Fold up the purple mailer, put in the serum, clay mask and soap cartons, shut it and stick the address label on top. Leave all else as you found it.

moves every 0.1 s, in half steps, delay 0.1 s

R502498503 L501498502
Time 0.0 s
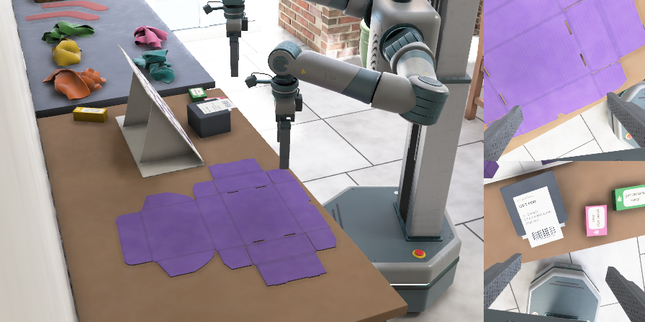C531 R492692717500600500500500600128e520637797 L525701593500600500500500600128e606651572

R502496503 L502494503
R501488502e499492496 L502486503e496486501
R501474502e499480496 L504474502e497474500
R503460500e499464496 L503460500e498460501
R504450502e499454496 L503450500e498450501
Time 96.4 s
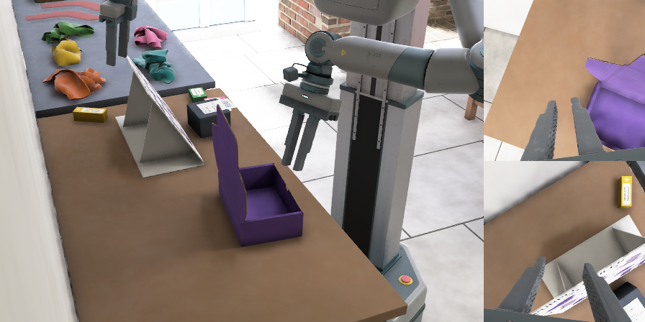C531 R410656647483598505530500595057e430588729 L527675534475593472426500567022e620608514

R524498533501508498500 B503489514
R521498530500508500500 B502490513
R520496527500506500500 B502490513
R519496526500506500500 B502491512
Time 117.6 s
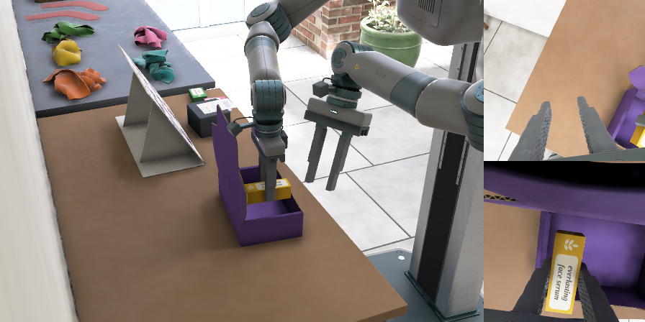C531 R514709558500600500475500597037e518628642 L540675516477593470421500561040e603607467

hold
hold
L502498502
hold
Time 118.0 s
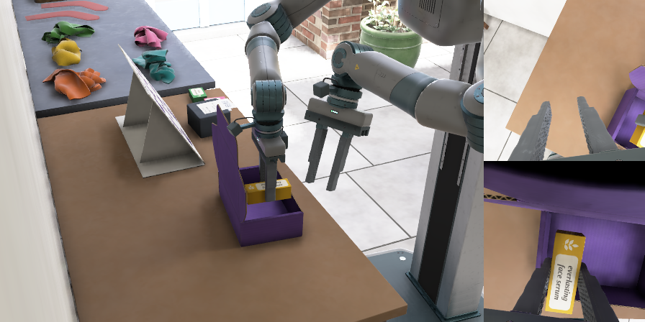C531 R514709558500600500475500597037e518629642 L541675516477593470420500560040e603607466

hold
R496536504500498500500
R494574506
R494608506
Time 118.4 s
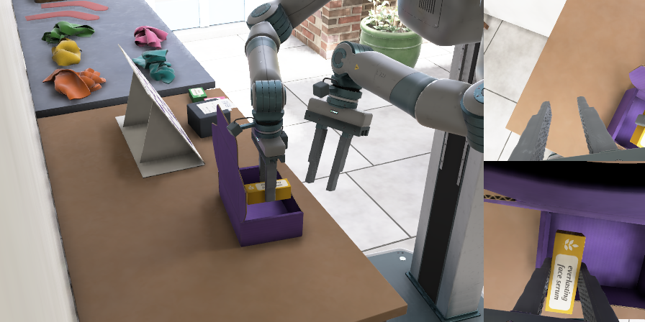C531 R514712558500600500475500597037e520631641 L541675516477593470420500560040e603607466

R496608504498498502500
R500584504
R502556504
R502534502
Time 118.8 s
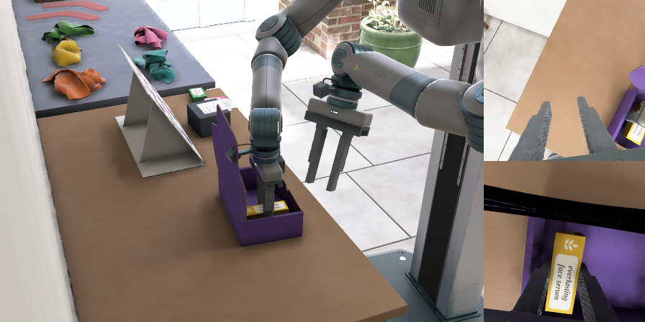C531 R513730558500600500474500596037e526638639 L540675516477593470420500560040e603607466

R500526502
R500516502
R500508504500500500509
R502500502
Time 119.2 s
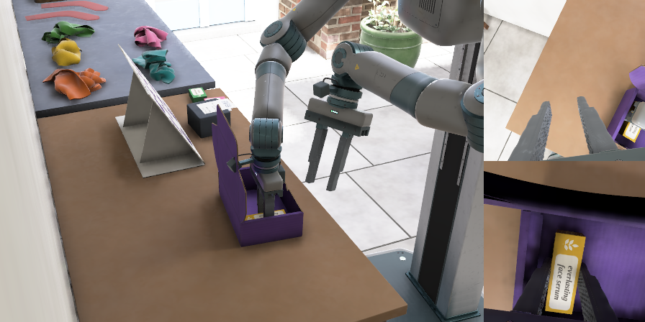C531 R513734558500600500473500596037e527639638 L541675516477593470420500561040e603607466

Re498494494
hold
hold
hold
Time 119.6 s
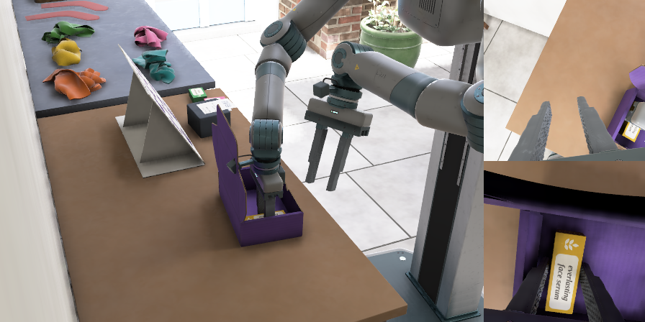C531 R513734558500600500473500596046e527639638 L541675516477593470420500561040e603607466

R500450502
R500402502
R500362502
R501360512e451442526
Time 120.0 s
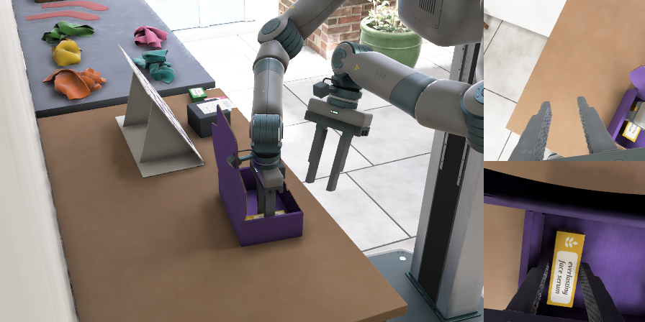C531 R513728558500600500474500596046e524637640 L540675516477593470420500561040e603607466

R498384542e450448548
R493412578500502498503e449462578
R489450615e457482610
R486476635e466494628
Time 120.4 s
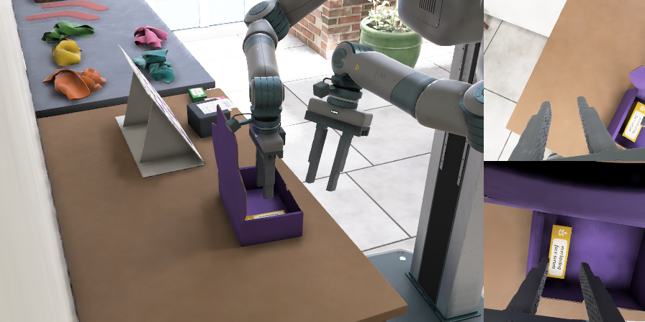C531 R512707563499600499474500596049e515628648 L541675516477593470420500561040e603607466

R484494645e476498633
R484500647502502500503
R484500645
R486498643
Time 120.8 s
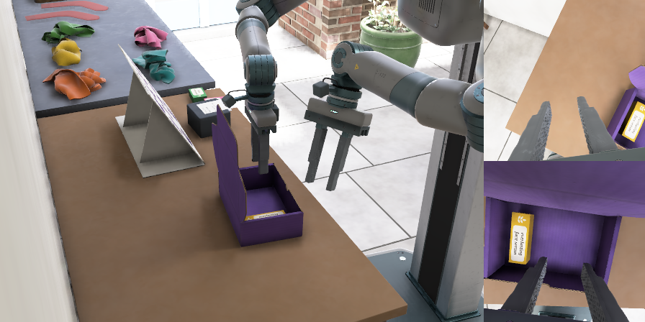C531 R510705587500600499474501597052e510627672 L540675516477593470420500561040e603607466

R484498643502502498500 L502498502
R484498643500502498504e508480634
R484500645e514474632
R484500645500502500500
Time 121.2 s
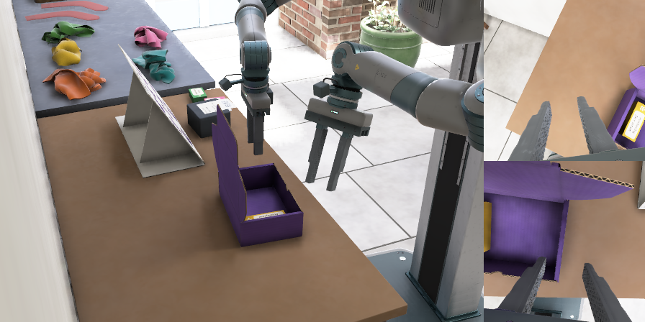C531 R507705611500600500476500597056e511626695 L541675516477593470420500561040e603607466

R484498645
R484498643502502500503
R484500641
R480502641500502500500
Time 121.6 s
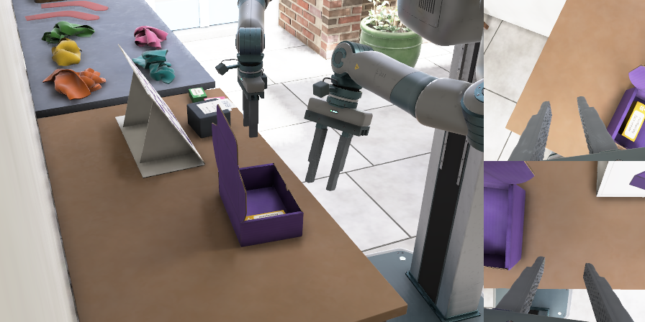C531 R504705635500600499477500597059e516621718 L540675516477593470420500561040e603607466

R476504641500502500500e547460606
R472504641500502500504e546456598
R468506640
R464508638500502500500
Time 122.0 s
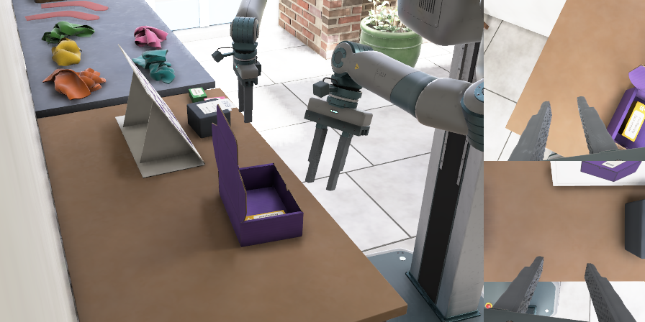C531 R499706662500600499478500597063e526612742 L540675516477593470420500561040e603607466

R460512636
R458514634502502500503
R456514634502502500500
R456514632e536474542
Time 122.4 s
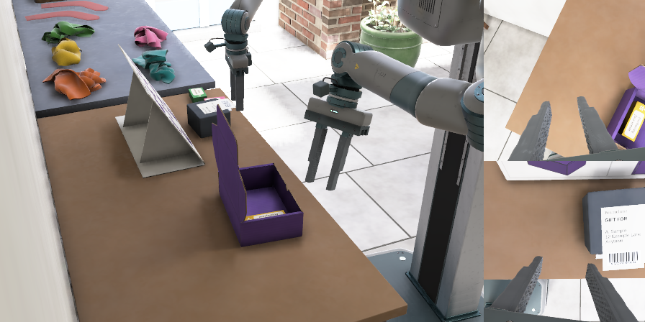C531 R492708686500600499478501598066e535607753 L540675516477593470420500561040e603607466

R454514634500502502500e532474537
R454516634500502502504e527478531
R456516634e521484523
R456514632502502500500
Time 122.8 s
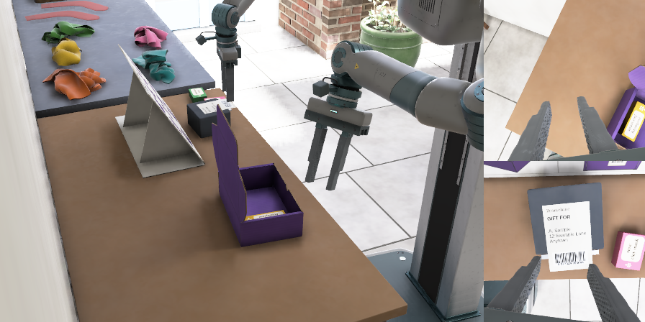C531 R485710706500600499479501598070e539603759 L540675516477593470420500561040e603607466

R456512632
R457512624500502502500
R470508589500502502500
R486504547
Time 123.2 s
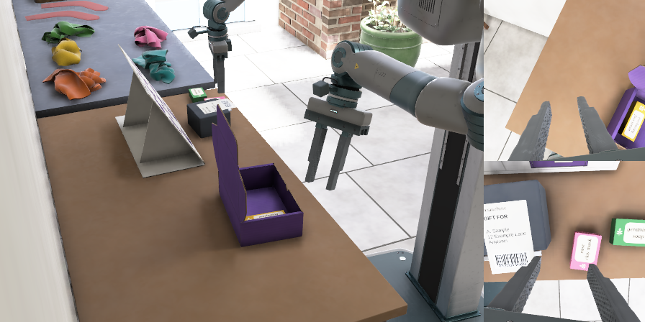C531 R477713728501600499480501598070e542602761 L540675517477593470420500561040e603607466

hold
hold
hold
hold
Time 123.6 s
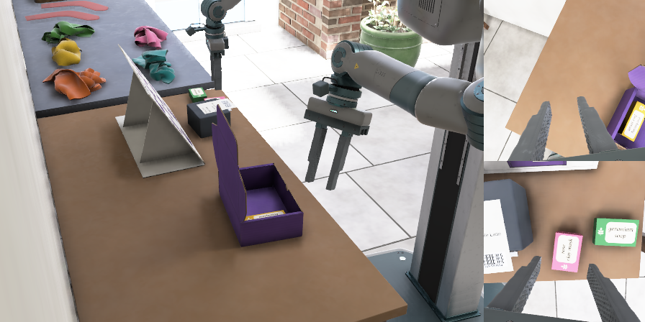C531 R475714734500600499481501598070e543602762 L540675517477593470420500560040e603607466

hold
R502496498
R504496496
hold
hold
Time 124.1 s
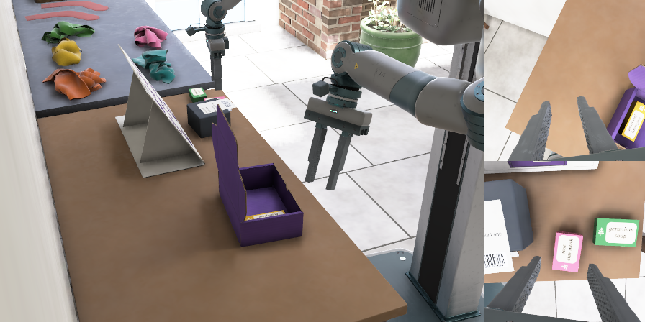C531 R475714734500600499481501598070e543602762 L540675517477593470420500561040e603607466

hold
R496536502500498500500
R490572504500496500500
R490592504
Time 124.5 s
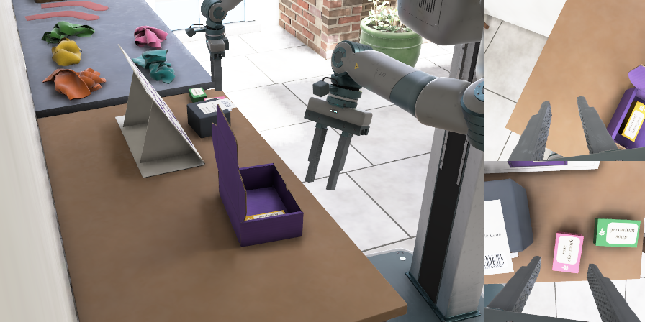C531 R474717734500600499480501598070e542603761 L541675517477593470420500561040e603607466

R492582502
R498568502
R502558500
R504538500e489522478
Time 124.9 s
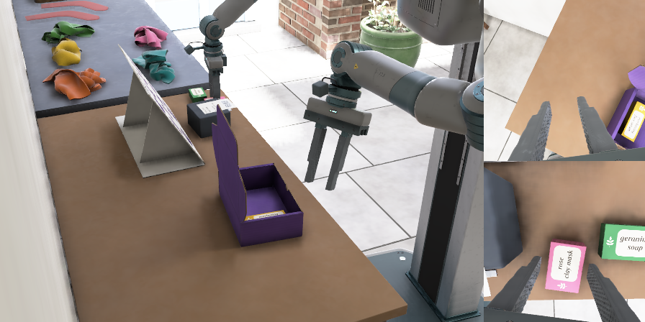C531 R473731735501600499479501598070e539612755 L540675517477593470420500561040e603607466

R504518498
hold
R502498498502500500497
hold
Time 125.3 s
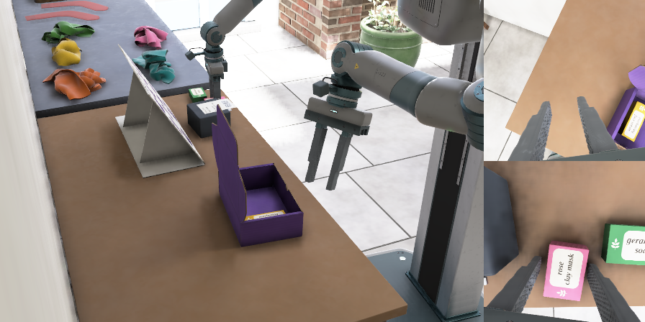C531 R473735735500600499479501598070e538615753 L540675516477593470420500560040e603607466

R502496500500500500497
hold
R502496500500500500497
hold
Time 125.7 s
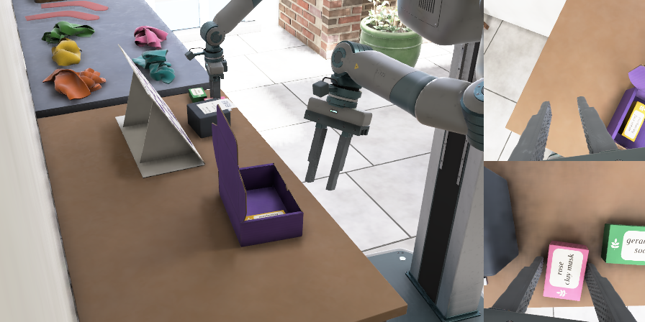C531 R473735735500600500479500598061e538614753 L540675517477593470420500560040e603607466

R502498498500500500497
hold
R502498500500500502497
hold
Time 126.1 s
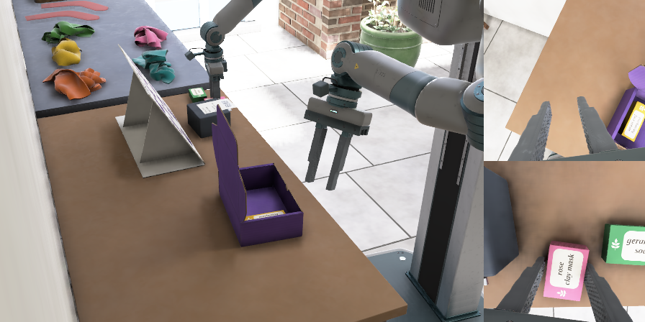C531 R473735735500600500479500598055e538615753 L540675517477593470420500561040e603607466

R504498500500500500497
hold
R502496498500500500497
hold
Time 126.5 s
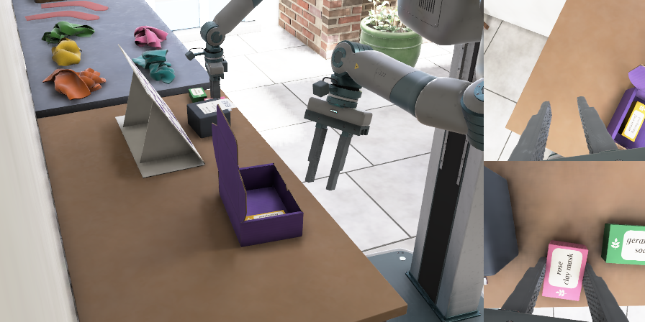C531 R473735735500600500479500598052e538615753 L540675517477593470420500561040e603607466

R502496500500500500497
hold
hold
hold
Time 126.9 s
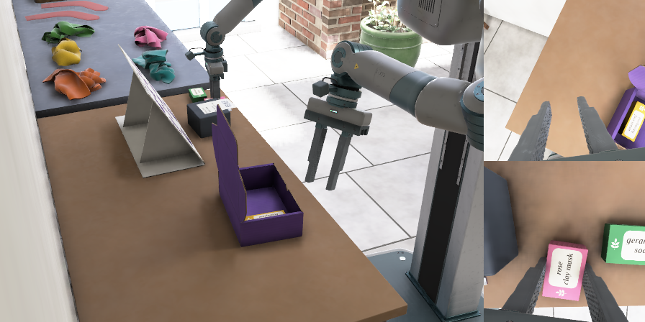C531 R473735735500600500479500598051e538615753 L540675517477593470420500561040e603607466

R502452498
R502406498
R502370492
R509370476
R515402439
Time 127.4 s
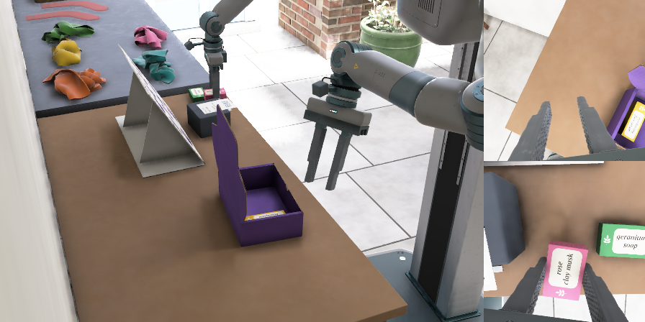C531 R473721734500600500479500598051e541605760 L540675517477593470420500560040e603607466

R522440405500498500500e490480498
R527474377e473500479
R528490369
R530496365
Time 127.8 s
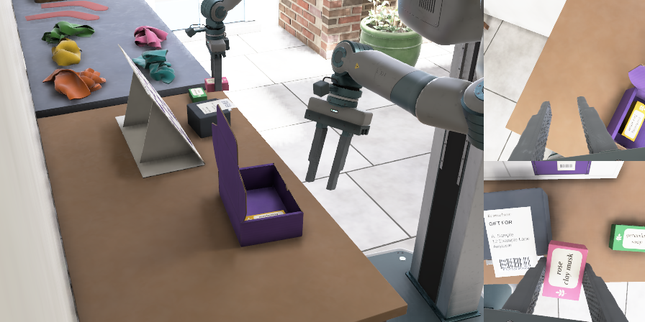C531 R476711721500600500478500598051e540602760 L541675517477593470420500560040e603607466

R532496366
R532494364
R532496366500498500500
R532496364e453528440
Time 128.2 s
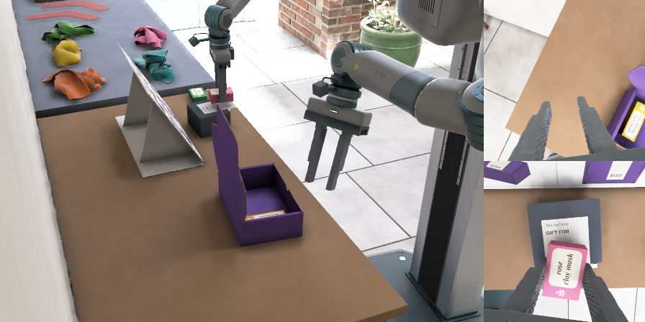C531 R481710698500600500478500598051e534606754 L540675517477593470420500560040e603607466

R532498364e451528432
R530496367498498500500e449526426
R530496367e453532422
R530496367
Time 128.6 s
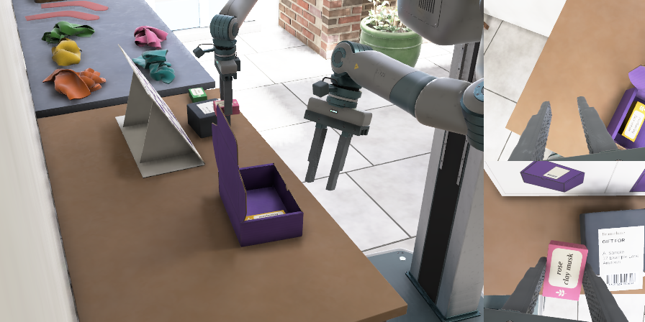C531 R486710672500600500477500597051e525612740 L540675516477593470420500560040e603607466

R532496366
R532496366500498500500
R532496366
R530496367e459528390
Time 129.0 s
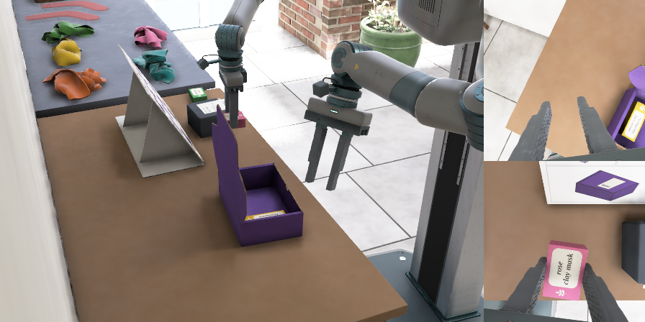C531 R491710652500600500477500597051e519617729 L540675516477593470420500560040e603607466

R530496367498498500500
R530494369
R530496369
R530494369
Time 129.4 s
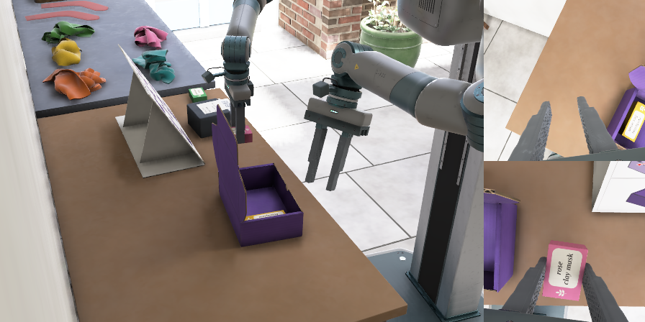C531 R495710629500600500476500597051e513622710 L540675516477593470420500560040e603607466

R530496369500498500500e484520373
R530496369e488514370
R530496367e494512368
R530496369e502512370
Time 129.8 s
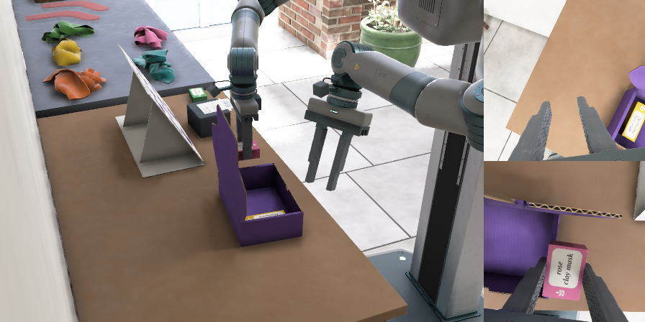C531 R500710606500600500475500597051e510626689 L540675516477593470420500560040e603607466

R530496369e508510370
R530494369498498502500e514506369
R529496377e519504375
R522496415
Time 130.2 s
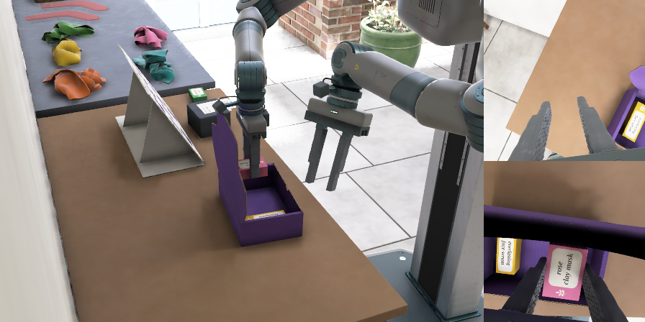C531 R506709580500600500474500597051e512628662 L541675516477593470420500560040e603607466

R512496457
R504496492498500500500
hold
hold
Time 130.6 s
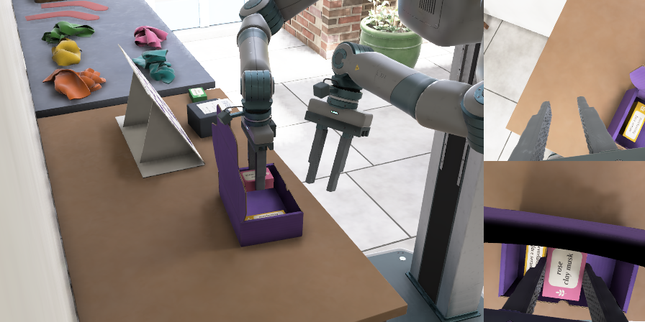C531 R508709572500600500474500597051e513628656 L541675516477593470420500560040e603607466

hold
hold
hold
R502498504
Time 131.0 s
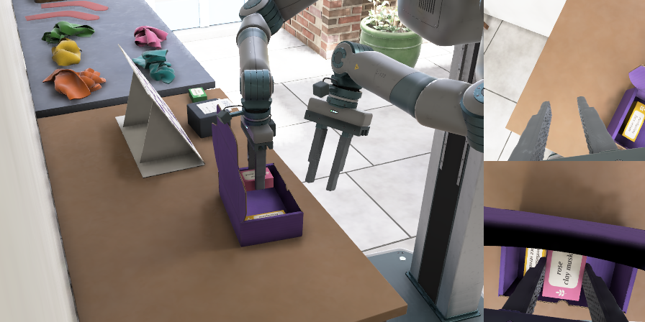C531 R508709572500600500474500596051e513628656 L540675516477593470420500561040e603607466

hold
hold
hold
hold
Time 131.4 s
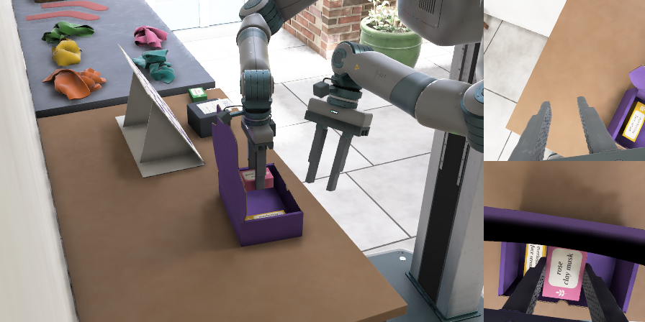C531 R508709572500600499474501596051e513628657 L540675516477593470420500560040e603607466

R500536502
R502576504
R502608504
R502608504
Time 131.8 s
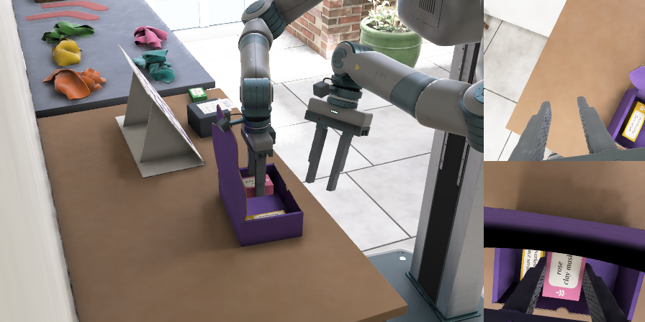C531 R508717572500600500474500596051e515630656 L541675516477593470420500561040e603607466

R500584504
R502556504
R500532502e511510485
R502524502e509506486
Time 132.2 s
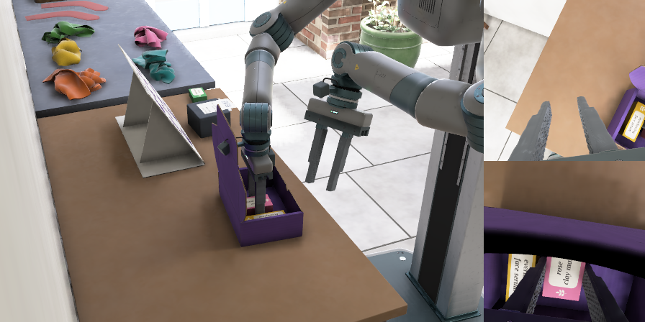C531 R508731573500600500474500596051e520638653 L540675516477593470420500560040e603607466

R502516502e505502488
R502508502500500500510
hold
hold
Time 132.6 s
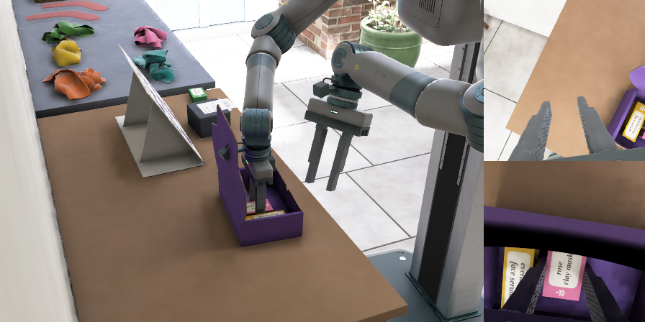C531 R508734572500600500474500597061e521639652 L541675516477593470420500561040e603607466

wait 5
R500496504
hold
hold
hold
R502452502
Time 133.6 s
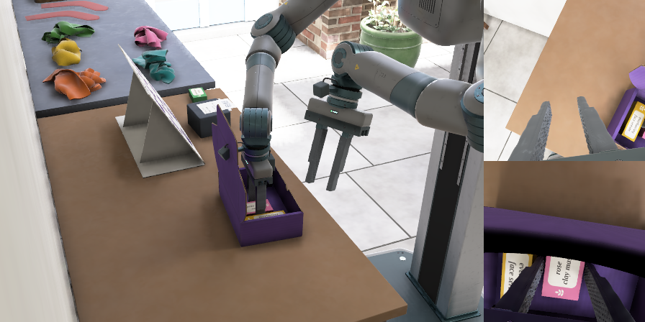C531 R508734573500600500474500597061e521639652 L540675516477593470420500561040e603607466

R500406504
R495372516500504502500
R492378538500508502500e454446550
R481412575502518502500
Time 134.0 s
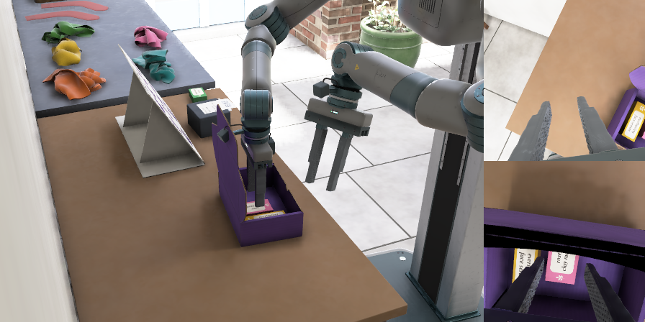C531 R507717575499600500476500597061e515632658 L541675516477593470420500561040e603607466

R471452609504526502500
R464484634504534504500
R462496640504534504503
R462500642504534506500e497492620
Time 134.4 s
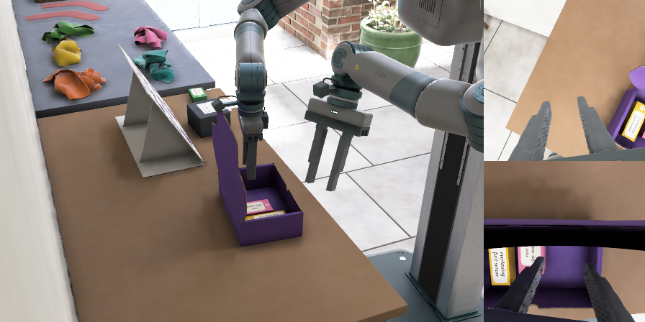C531 R502711591497600501490498599061e512629671 L540675516477593470420500561040e603607466

R462500640504534504500e501488616
R462500640504534506500e505486616
R462500640504534504500e511488612
R462502640504534506500e517486609
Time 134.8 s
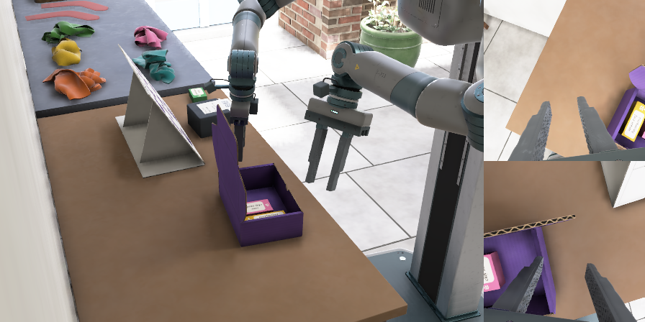C531 R495711615495600504510496599064e512628692 L541675516477593470420500560040e603607466

R460500640502534506500e521484605
R462500640502534506500e525480603
R462500640504534506503
R462500640504534506500
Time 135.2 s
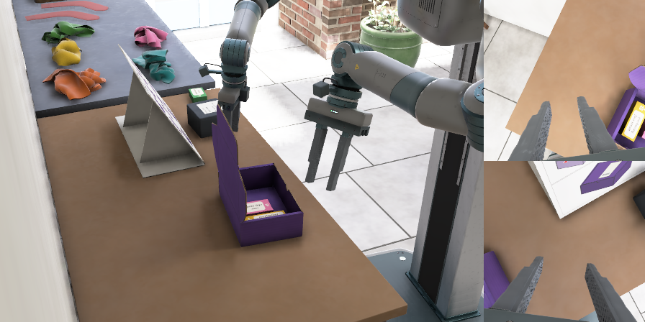C531 R487712642492599507533496594066e516624716 L540675516477593470420500561040e603607466

R462500640504534506500
R460500640504534506500
R462500640504534506500e531472577
R462502640504534506500
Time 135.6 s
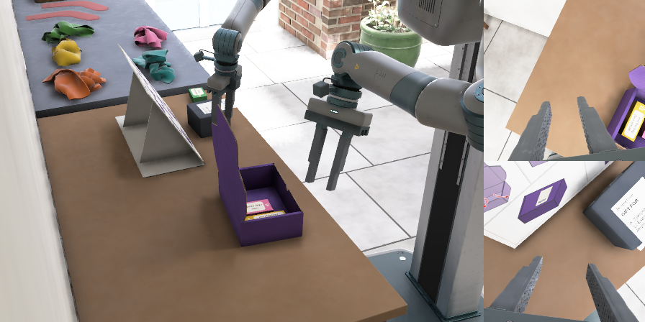C531 R481712666491599511551495586067e522620731 L540675516477593470420500561040e603607466

R462500640502534506500
R462500638502534506500
R462498638502534506500
R464500638504534506500e528474547
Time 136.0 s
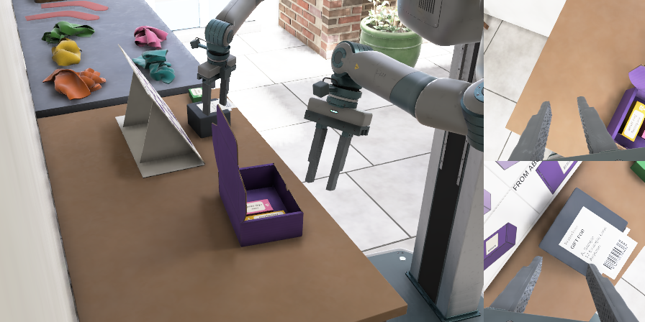C531 R474712686491599514566495575067e527617741 L540675516477593470420500561040e603607466

R464500638504534506503
R462498640504534506500
R462498638504534506500
R464498638504534506500
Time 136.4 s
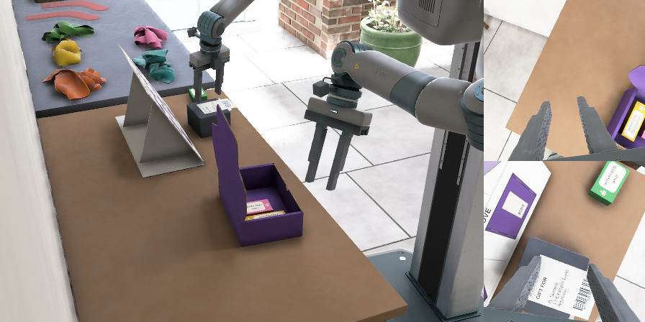C531 R468713710491598518580496560070e532613749 L540675516477593470420500561040e603607466

R464500638504534506500
R464500638504534506500e511488514
R464498638504532508500
R464496638504532508500
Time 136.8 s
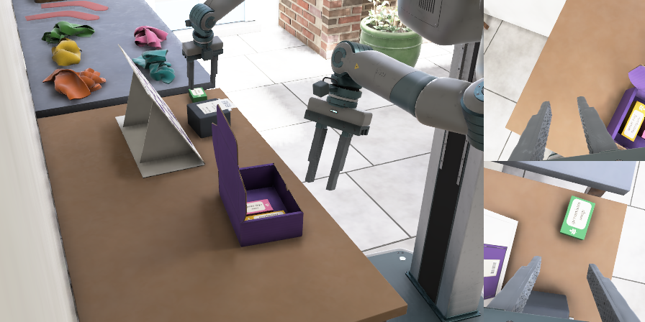C531 R461713734493597522590497543070e536611753 L540675517477593470420500561040e603607466

R468498630504532506500
R478498591502522504500
R488498547502512504500
hold
